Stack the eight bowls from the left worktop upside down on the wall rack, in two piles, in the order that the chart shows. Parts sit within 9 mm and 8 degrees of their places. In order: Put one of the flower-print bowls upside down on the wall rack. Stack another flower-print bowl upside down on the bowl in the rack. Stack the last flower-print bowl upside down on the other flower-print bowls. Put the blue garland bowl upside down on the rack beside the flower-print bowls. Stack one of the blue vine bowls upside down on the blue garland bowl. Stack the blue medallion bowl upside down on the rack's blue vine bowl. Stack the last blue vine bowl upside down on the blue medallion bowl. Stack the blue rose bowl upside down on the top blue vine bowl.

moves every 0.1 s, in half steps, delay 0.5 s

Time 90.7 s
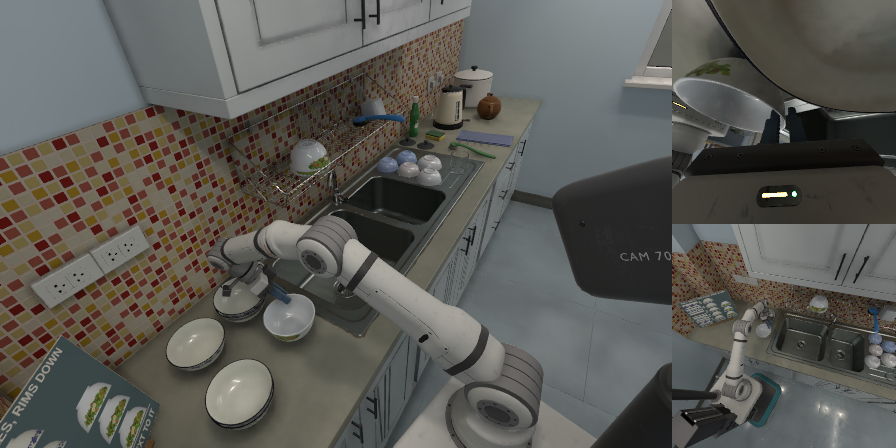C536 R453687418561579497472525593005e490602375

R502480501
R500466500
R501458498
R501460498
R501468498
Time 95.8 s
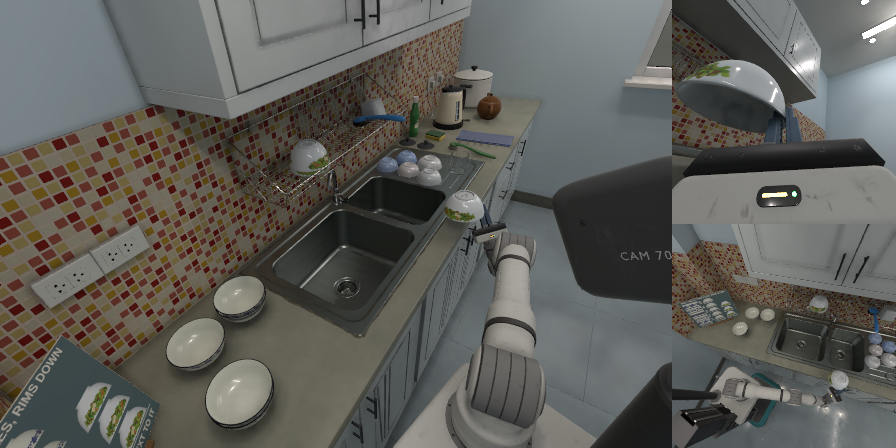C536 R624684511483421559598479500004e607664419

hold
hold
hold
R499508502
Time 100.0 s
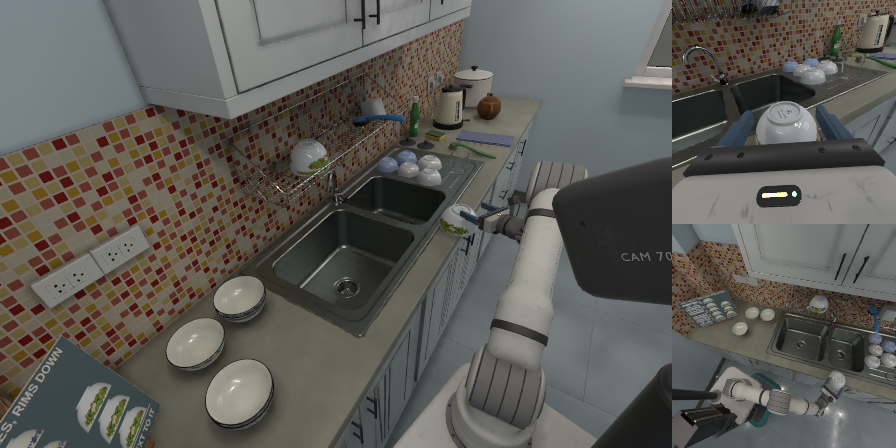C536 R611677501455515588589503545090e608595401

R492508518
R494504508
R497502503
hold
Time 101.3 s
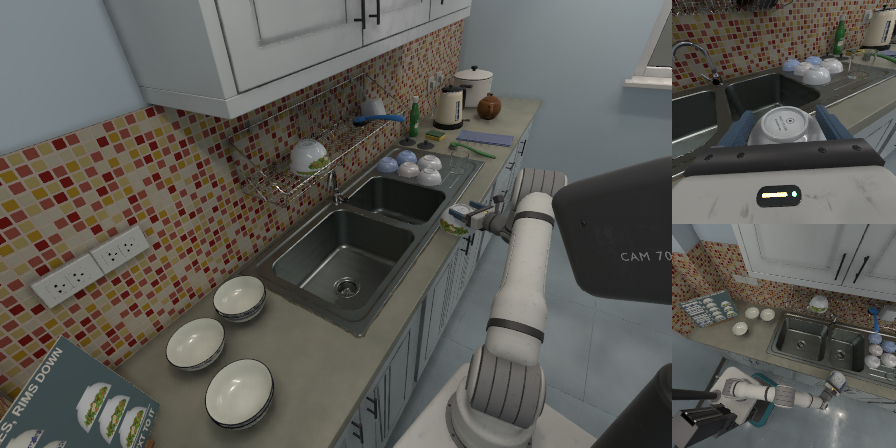C536 R605682512455515588589503545082e604601407

R500500500
R500494500
R497486501
R495474502
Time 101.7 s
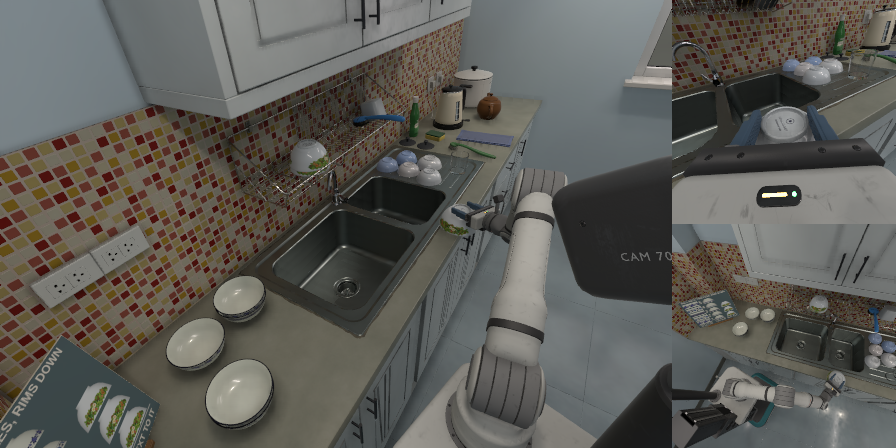C536 R605682512455515588589503545065e604601407

R490466502
R488468502
R488476502
R493488501
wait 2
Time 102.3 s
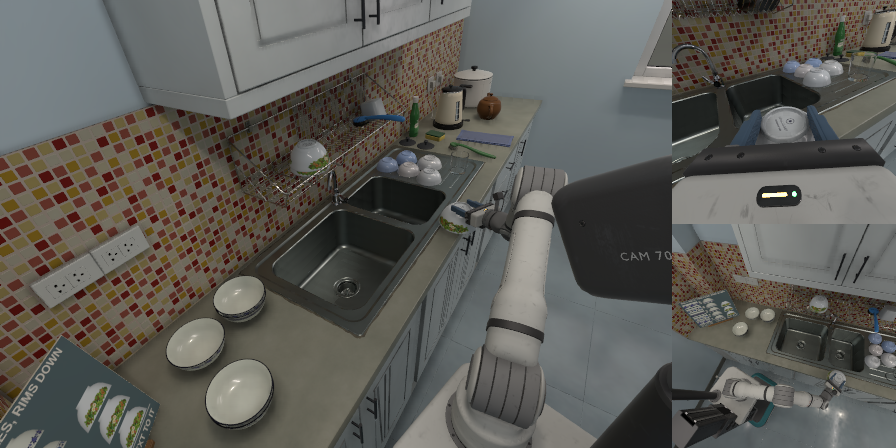C536 R604678513455515588589503545065e603598406

R501498498
hold
hold
R491482501
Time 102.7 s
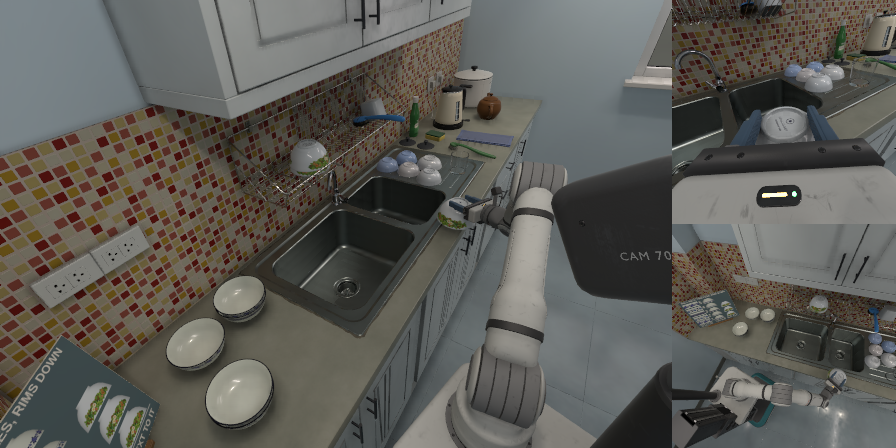C536 R602675513455515588589503545065e602596405

R478460500500498500500
R457436499500496500500
R439420500500492500500
R419406500498488499500
R407400499498484499500
R399398498498484499500
R396402499498484499500
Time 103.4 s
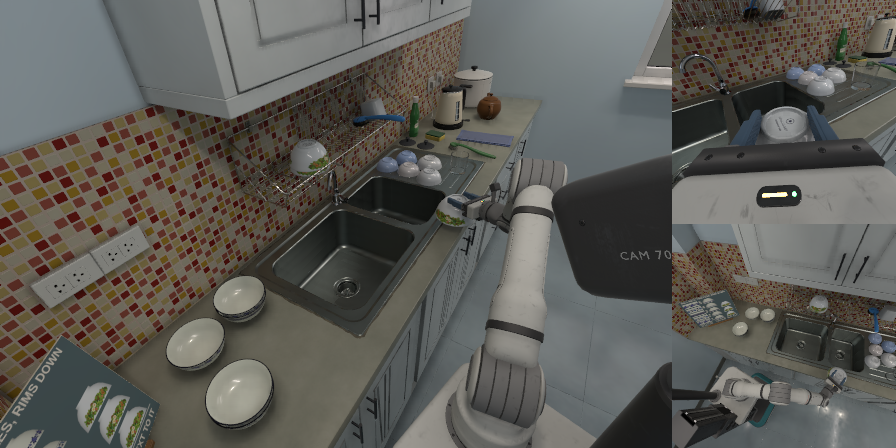C536 R598668513454515588589503546065e598591403

R393402500498484499500
R393404502498486499500
R393404500498488499500
R392404499498490499500
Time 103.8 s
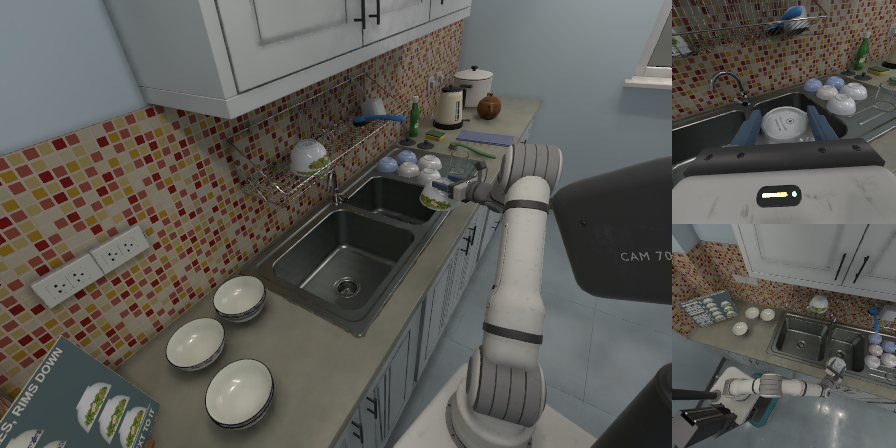C536 R579648513446517582584503554065e587579396

R392406498500490500500
R390410497501488498500
R386414497503488499500
R382418496502488501500
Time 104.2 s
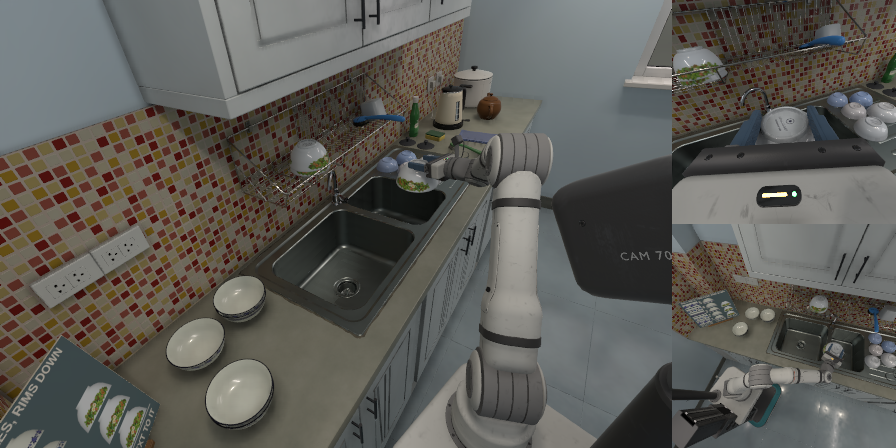C536 R556627513438519576578503563065e577570389

R377426493502486501500
R374432494503484499500
R372440500503482499500
R369450507503482499500
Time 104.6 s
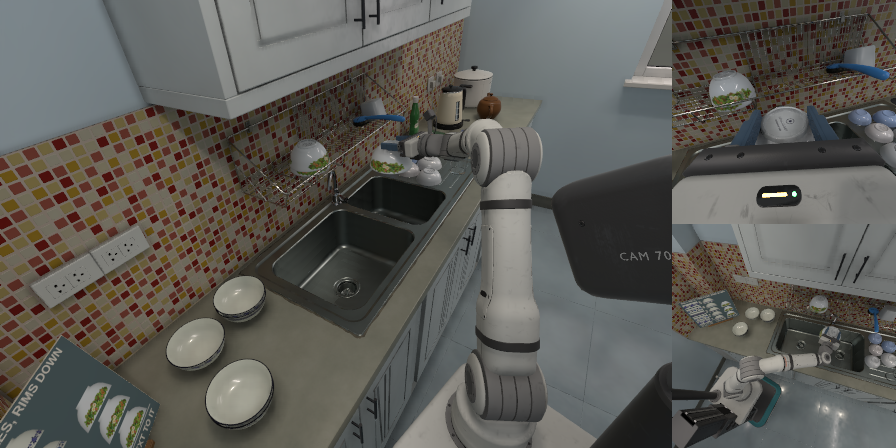C536 R533608513432520571573502569065e568566383

R370464521501484498500
R373478533501490498500
R385496545502494501500
R403512548
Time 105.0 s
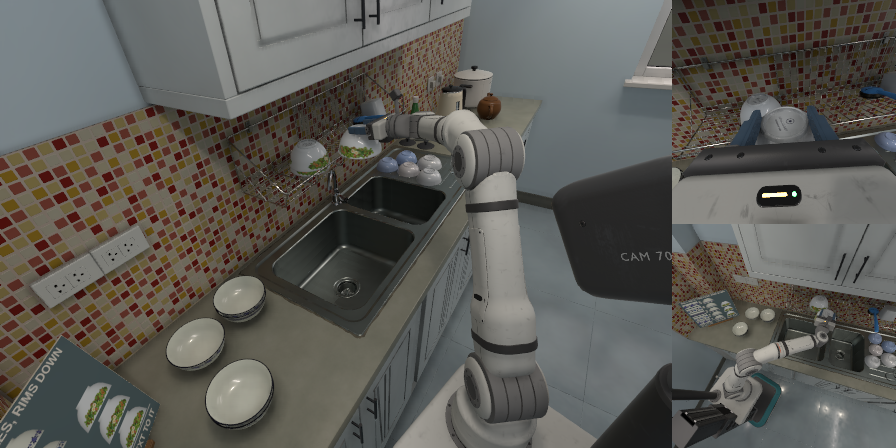C536 R506594512425519563565501576065e559566384

R433538539
R460558527
R482564512
R496560505
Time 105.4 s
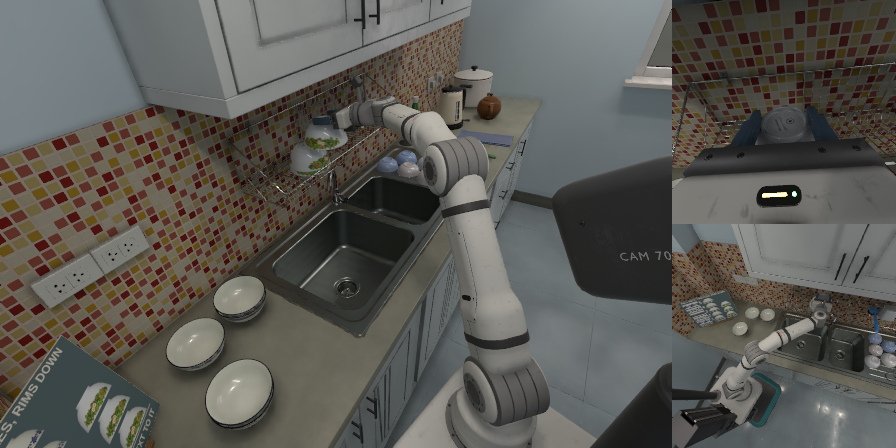C536 R479589519420520557558500582065e548576395

R502548501
R504536500
R503520499
hold
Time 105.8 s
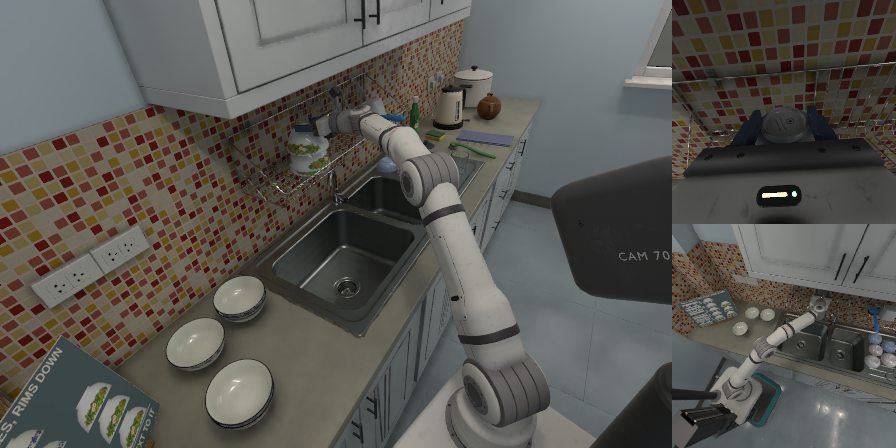C536 R468600525420519556558500582065e542585402

hold
R500500500500500500500
hold
hold
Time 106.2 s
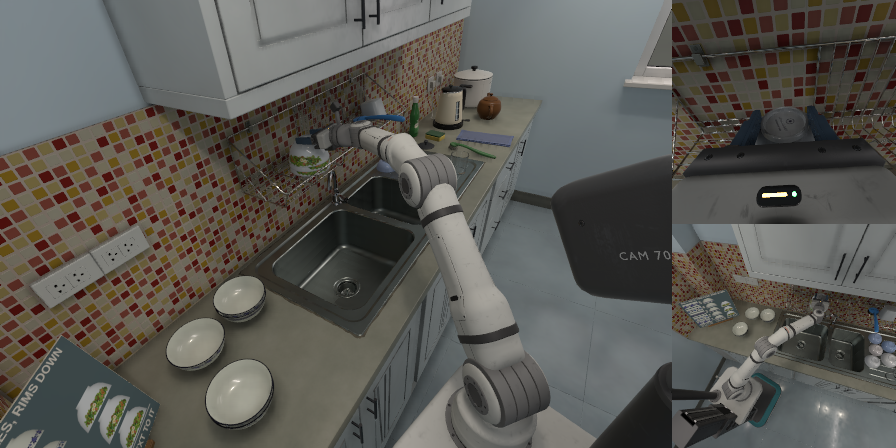C536 R468607525420519557558500582065e542586403

hold
hold
hold
hold
hold
R500498500500500500519
R500500500
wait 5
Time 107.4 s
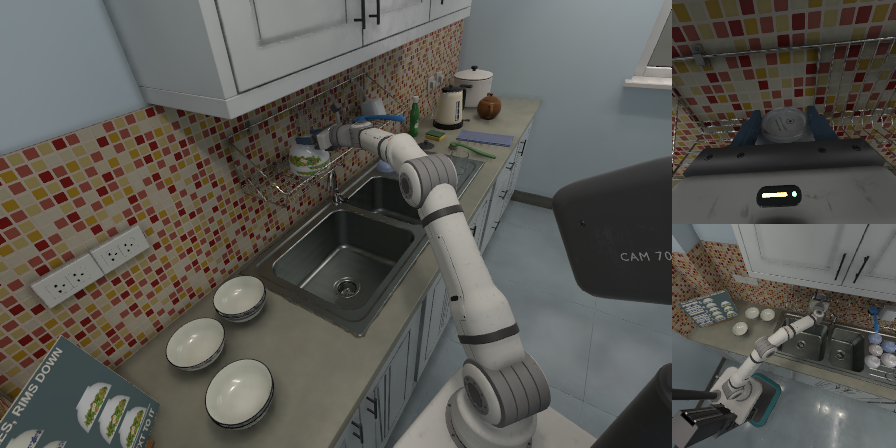C536 R468607525420519557558500582069e542586403

R509496493
R523490482
R532482459502496494500
R531476433505492487500
R505478406509484473500
R473484384515474461460
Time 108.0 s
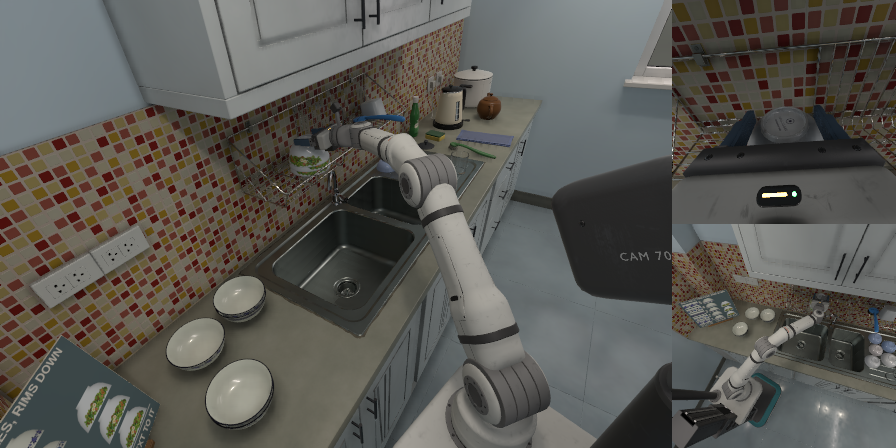C536 R468607525420519557558500582084e543585402

R451496375520468452460
R442504375524466449460
R442508380525466447460
R445512385525466447460
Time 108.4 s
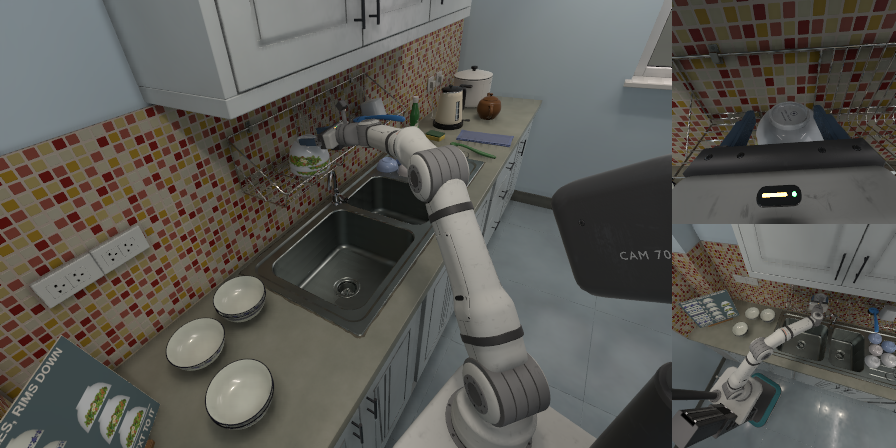C536 R474603514419522554554494584084e547574392

R449518391524464449465
R450522398526464450500
R449528405526464450500
R443534408525462452500
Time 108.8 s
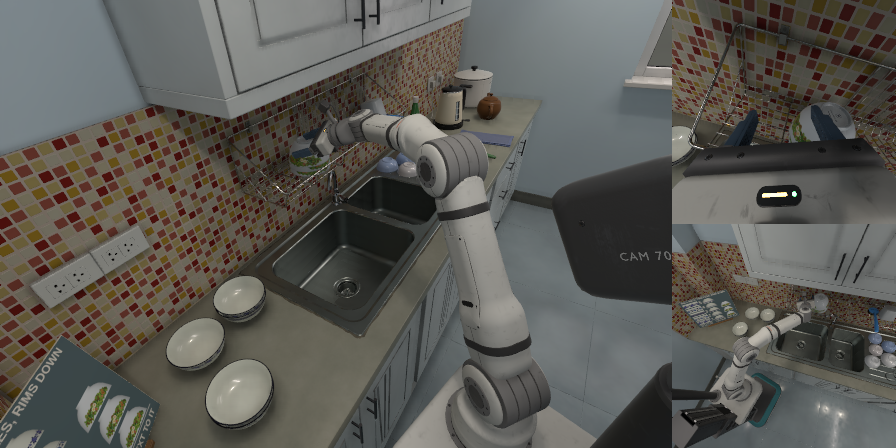C536 R464602488419543541527466590067e545564377

R437544412523460451500
R429552417523460451500
R421560421522462453500
R417566425522464453500
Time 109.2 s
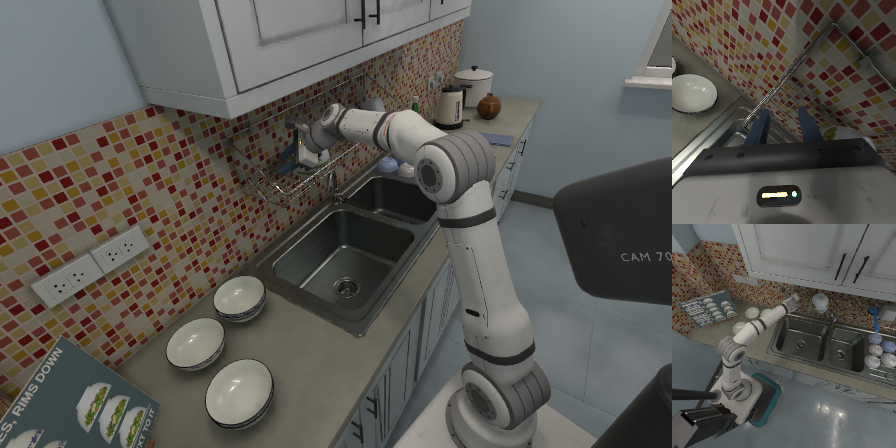C536 R453607466430564531488446583031e541560367

R414570431522464453500
R413572433522464453500
R416574436524464454500
R419572440528464455500
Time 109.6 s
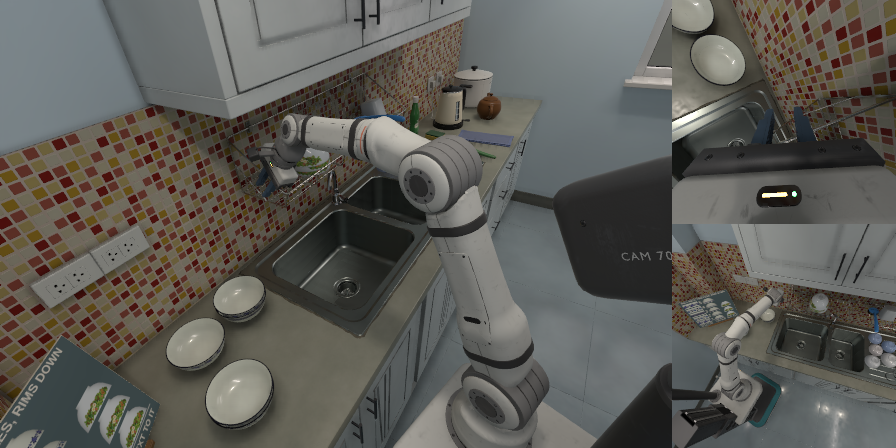C536 R439616447448581527446445563027e531562363

R423570446530464454500
R430564451532464455500
R436560457532466455500
R442554462535468454500
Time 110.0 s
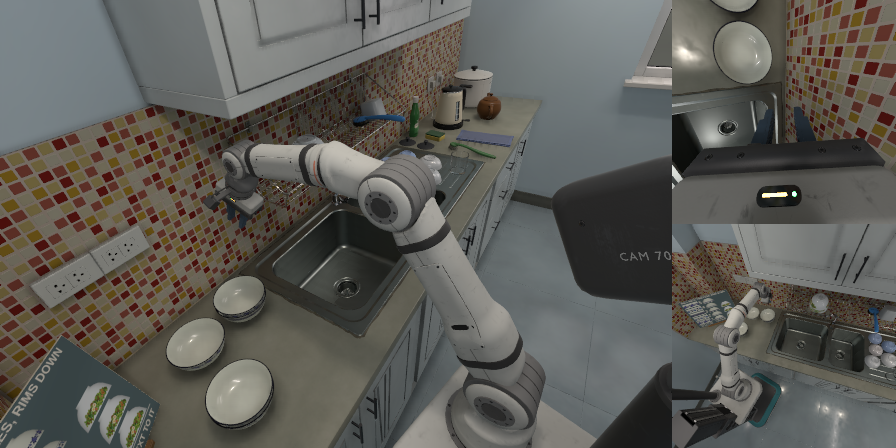C536 R421631432471591530416461536027e513571362

R451554468536472457500
R460554472534474460500
R471558481529480467500
R483562493524484473500
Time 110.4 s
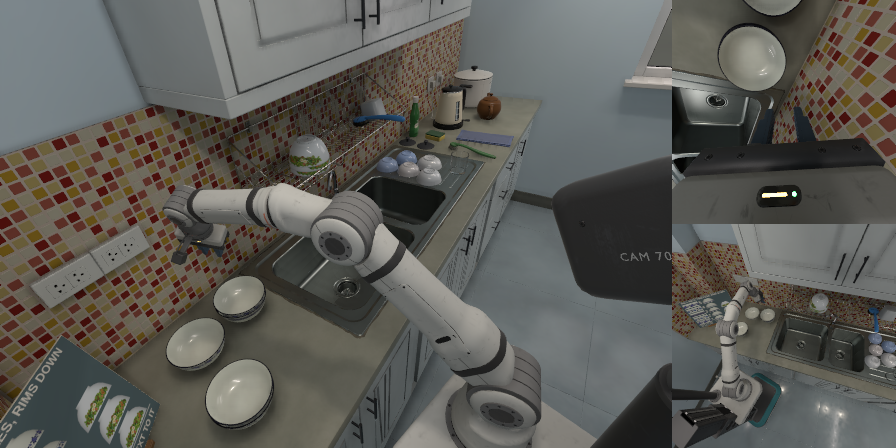C536 R405646421491589545401488505027e494586358

R497558503516490483500
R506546507508494492500
R508528508
hold
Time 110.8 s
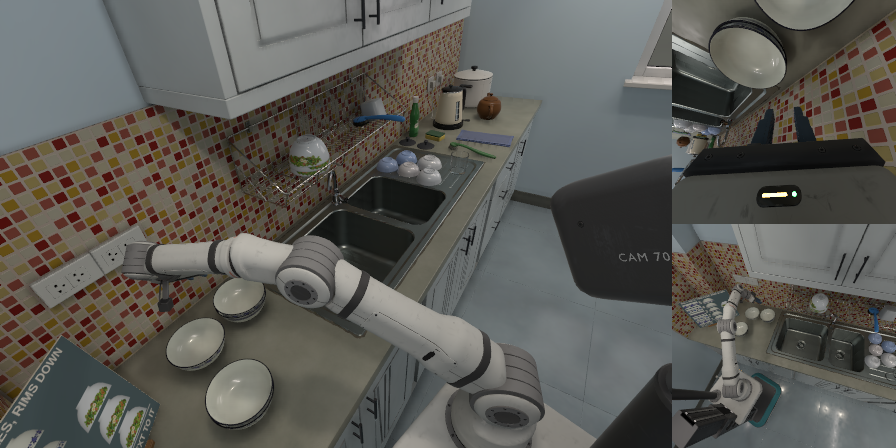C536 R395657415506575566403520486027e480602351

hold
hold
hold
R500504500
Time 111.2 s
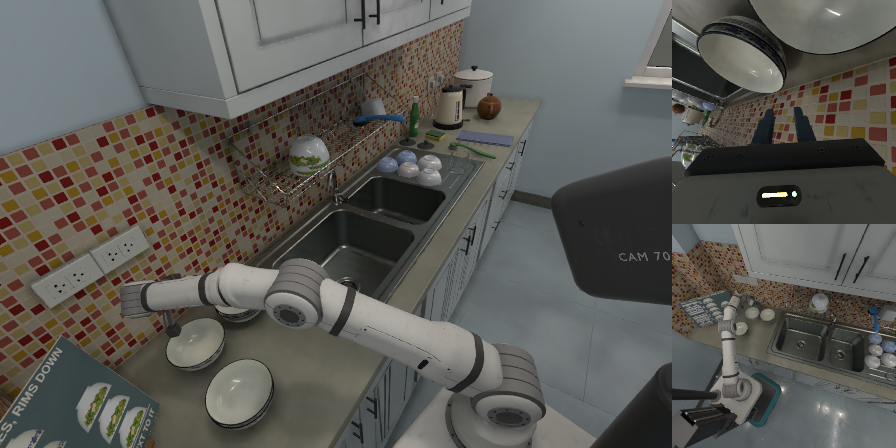C536 R395668415509567574407532482027e477606350

R502518505
R506536511
R510546517
R513548516
R512540514
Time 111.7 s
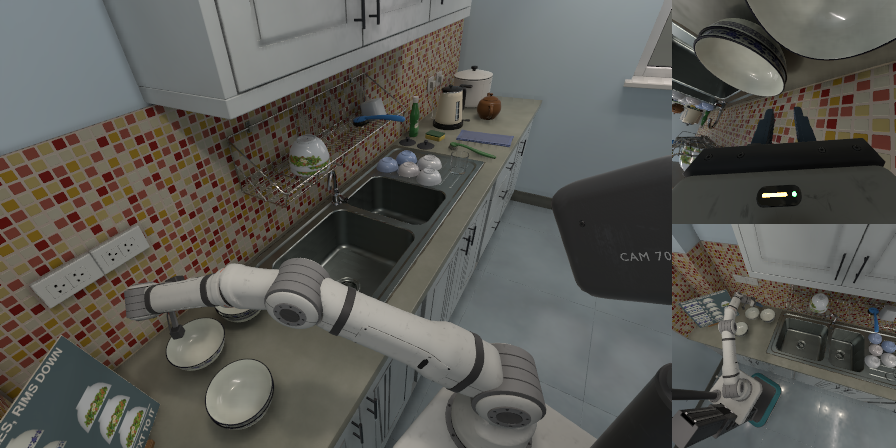C536 R395669415509567574407532482027e477606351

R509532510
R505522509
R504514506
hold
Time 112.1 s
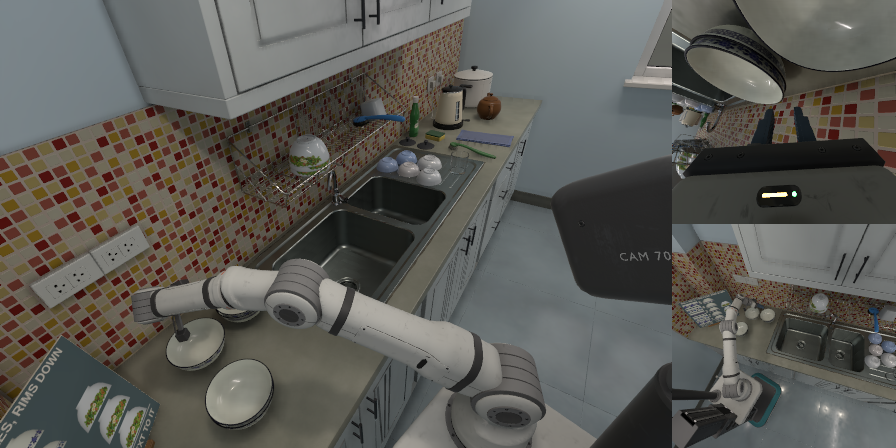C536 R396677418509567573407532482027e477608352

hold
R501498498501500498472
hold
R500500500
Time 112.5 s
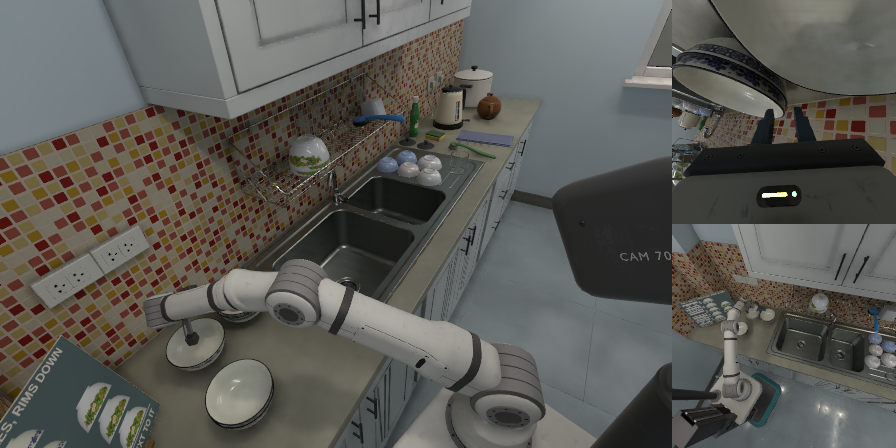C536 R398683420509567573407532482027e476610354

hold
hold
hold
hold
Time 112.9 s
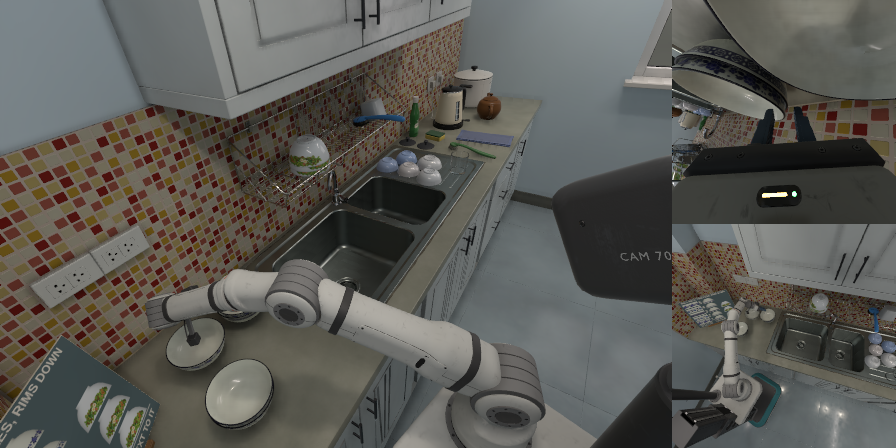C536 R398684420509567574407532482019e476610354

R500492500
R500482500
R502468501
R503458499
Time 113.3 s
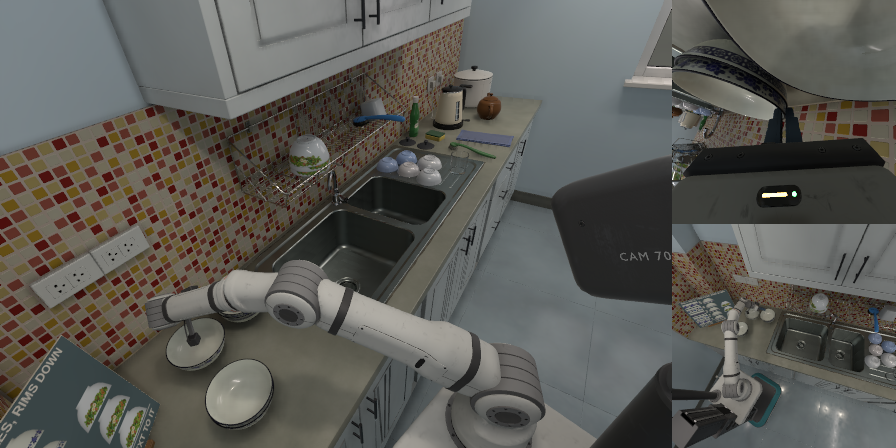C536 R398684420509567574407532482004e476610354

R501450498
R501446498
R501454498
R501466498
R500482500
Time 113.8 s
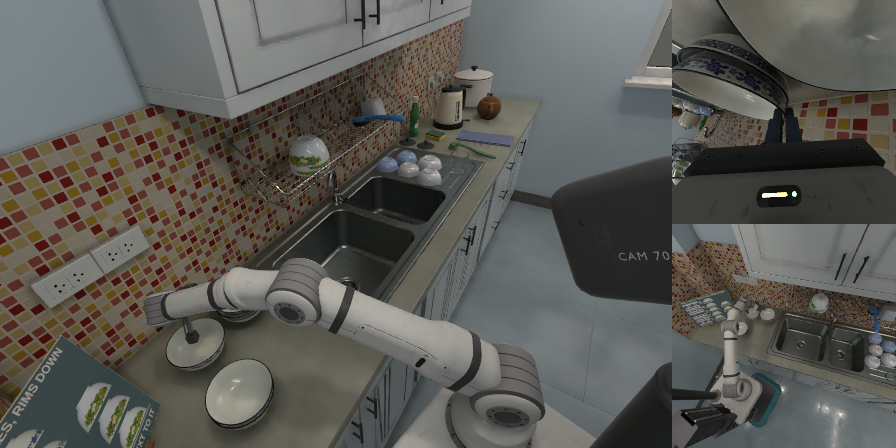C536 R398680421509567573407532482004e478608354

hold
R502498501
hold
hold
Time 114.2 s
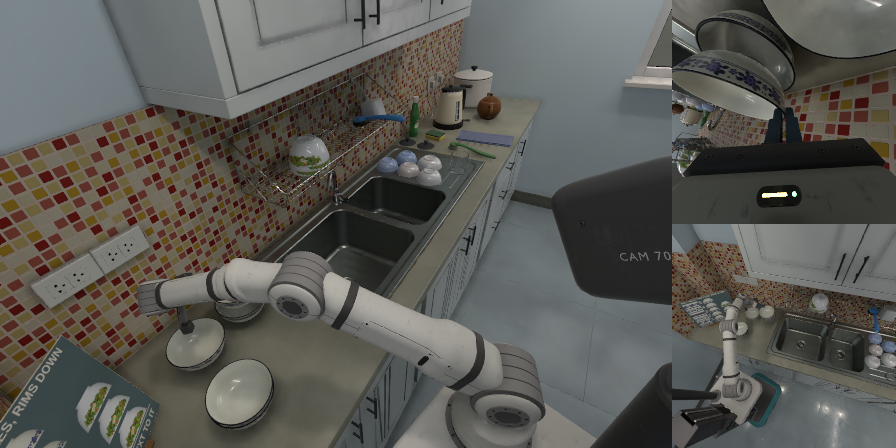C536 R398670420509567573407532482004e479604353

hold
R507484503496500498500
R518468508489500500500
R543460516474502504500
R568462525460502507500
R593466533447504512500
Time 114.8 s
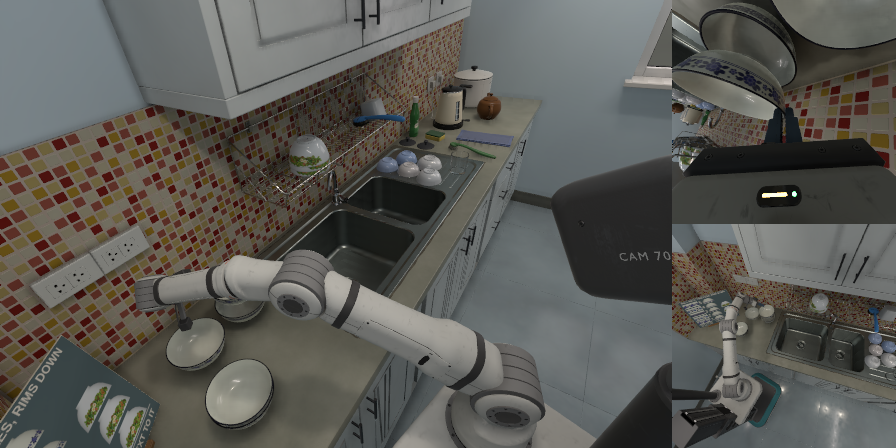C536 R398669420509567573407532482004e479604353

R608472533442504519500
R617474530442508525500
R622476530444510529500
R621478532449514533500
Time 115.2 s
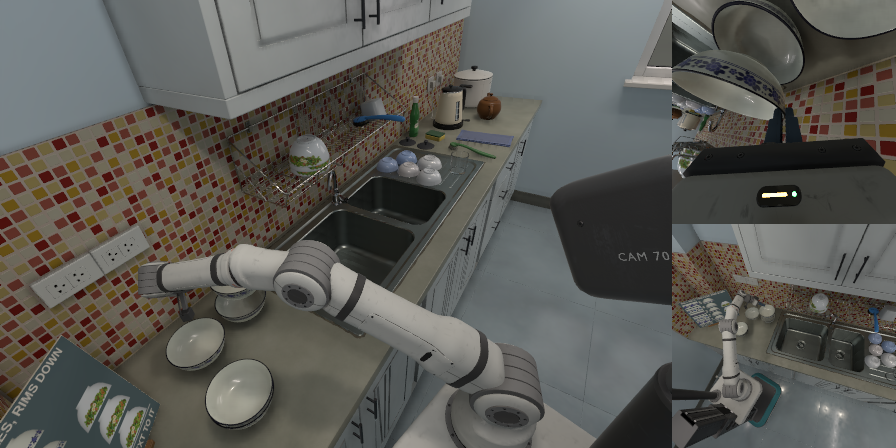C536 R404663423508577564406527479004e487593357

R620482536455518535500
R620486540459522535500
R620494545464522533500
R619502548468522530500
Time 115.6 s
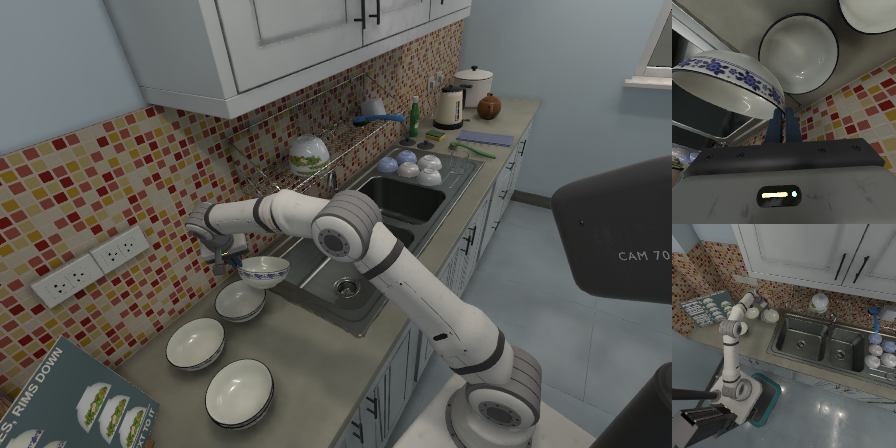C536 R427658430496596527403502477004e509576367

R617508548470522531500
R616514549472522529500
R617518552474522530500
R615520551476522531500
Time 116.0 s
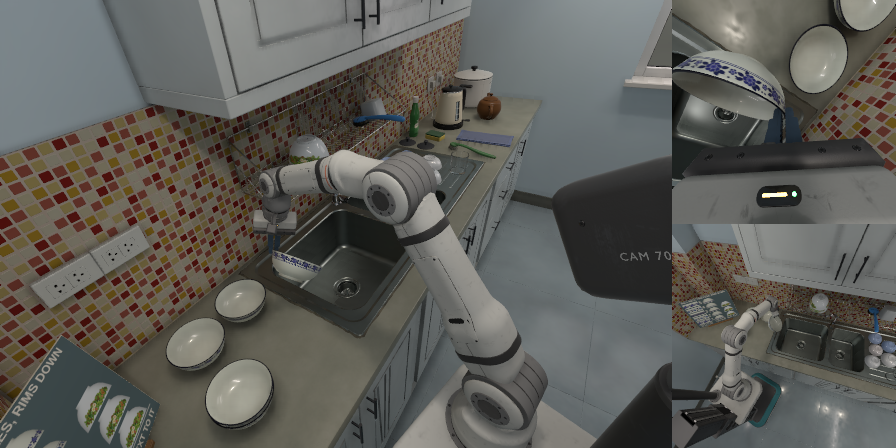C536 R452655438471596498404471495004e529568373

R615520551477522534500
R615520551480524537500
R616520554481524540500
R616518554485524541500
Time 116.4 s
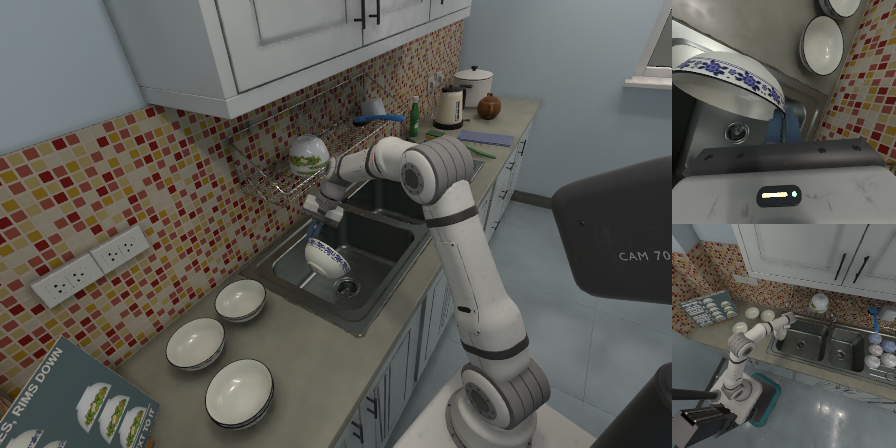C536 R477657448449584485415451518004e543567381

R618514555488526543500
R618512555492530544500
R620510555496532546500
R622510556497532547500
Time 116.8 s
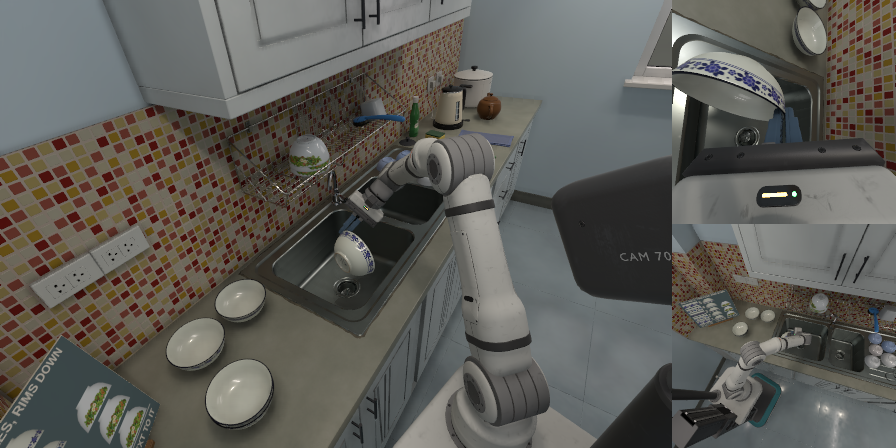C536 R501661459426565484435435541004e558573393

R624508557500534546500
R624508555503536545500
R627508554505538545500
R629508555505540545500
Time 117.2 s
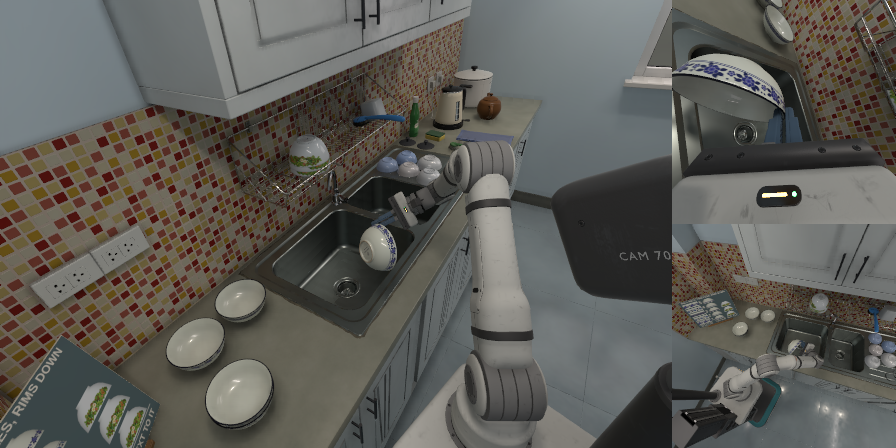C536 R526665471407537498468423556004e575583403

R630508557505542545500
R631508556506544546500
R632510556506544546500
R631514554507544549500
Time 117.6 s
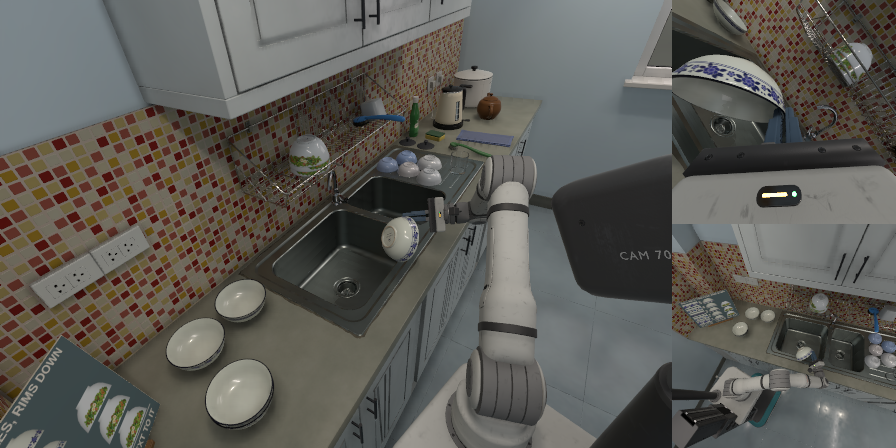C536 R553666483403504523510419557004e592597410

R630518551507542551500
R626526545508540553500
R617534541510538554500
R601550534510534552500
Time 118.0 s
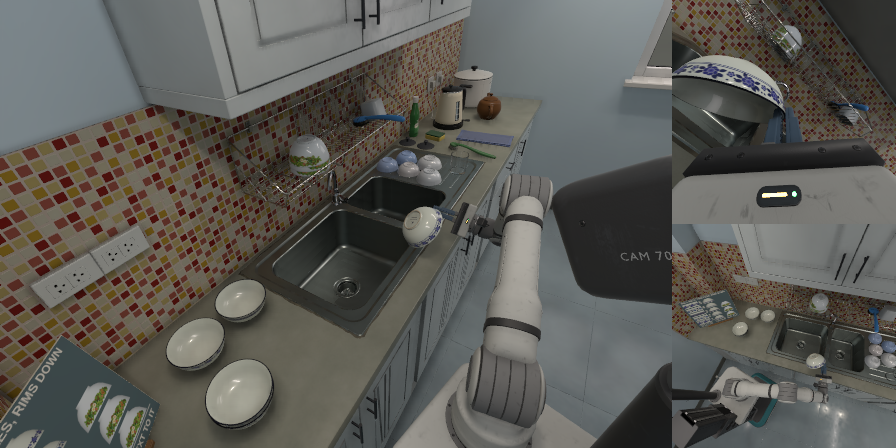C536 R581669495419472551552427544004e605614413

R580562527512528549500
R550570519510518539500
R522570514506510527500
R502556510505506515500
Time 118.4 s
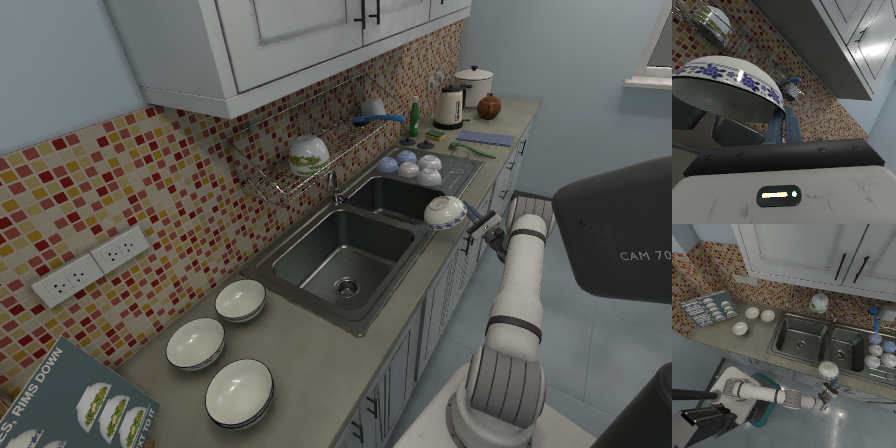C536 R609674505453445569585450519004e611634417

R492540508501502507500
R491520505
hold
hold
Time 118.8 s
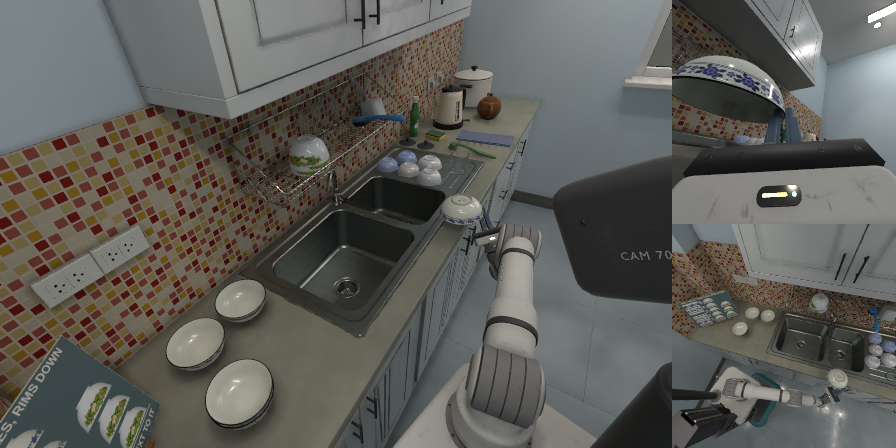C536 R624687510485430570598478499004e609656419

R497496501501500503500
R500496500500500504500
R500498500
hold
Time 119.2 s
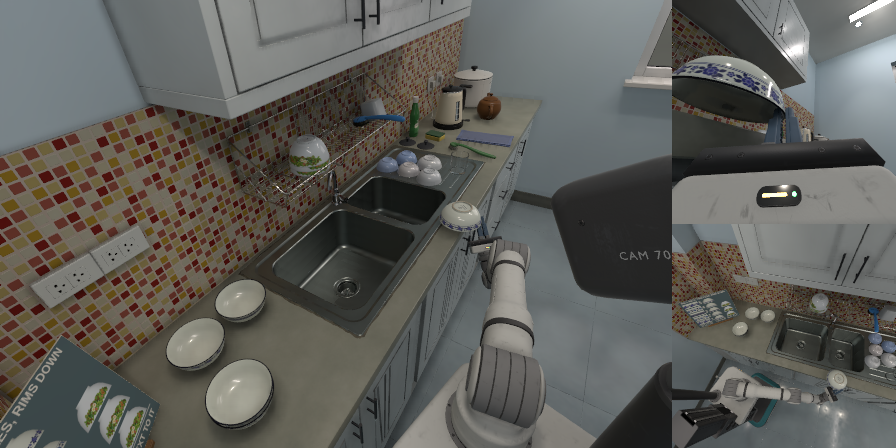C536 R624695511489429569598482497004e607663420

R500500500
R499506502502500501500
R497516503
R495522502504500502500
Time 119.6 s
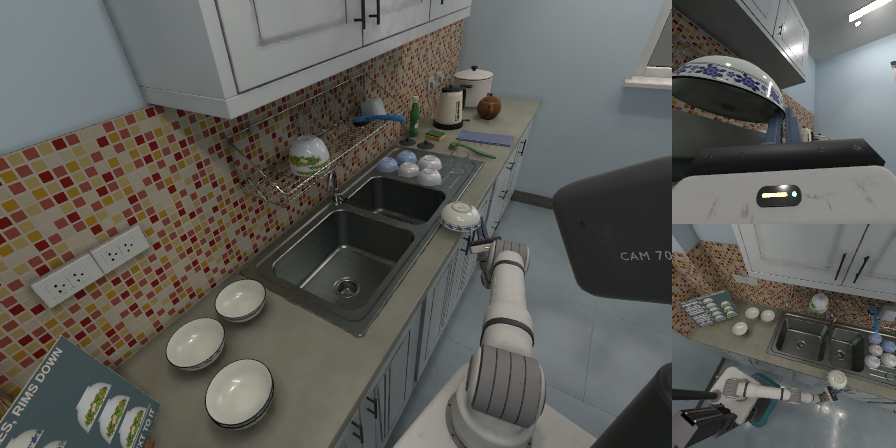C536 R624695511490429569599483497004e606662420

R497520501
R497514501
R499510502500500500518
R499504502
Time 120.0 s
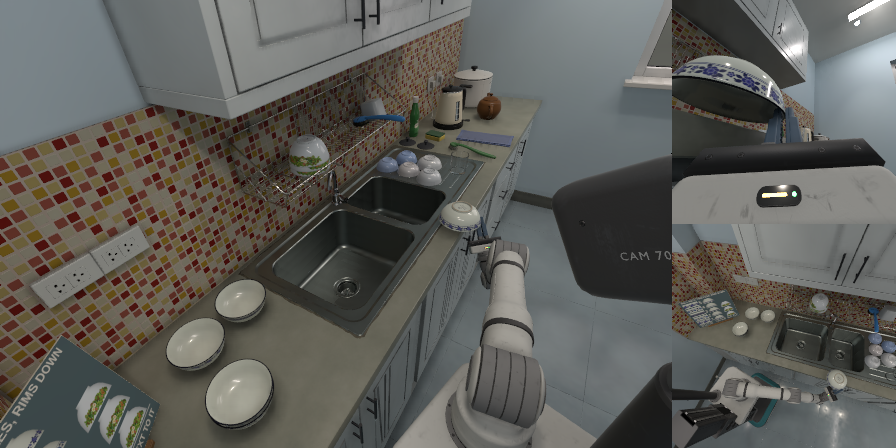C536 R624696512490428569599483497004e606665420

hold
hold
hold
hold
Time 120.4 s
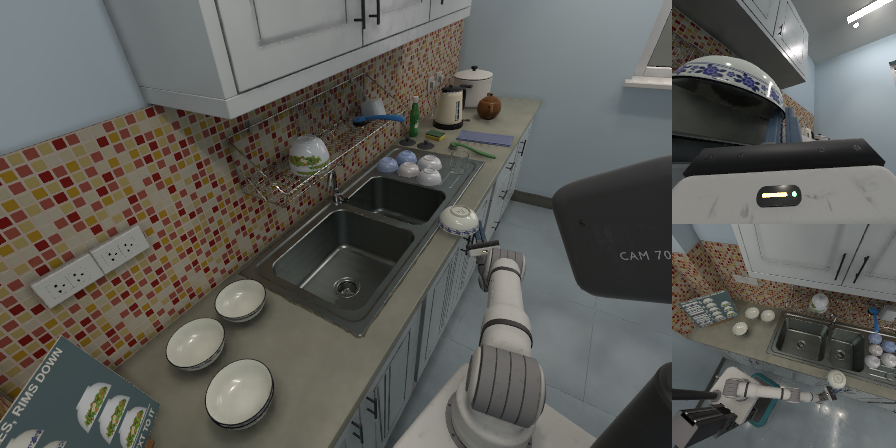C536 R623700512490427568599483497004e605670419

R501502498
R502512494
R505524489
R512538483
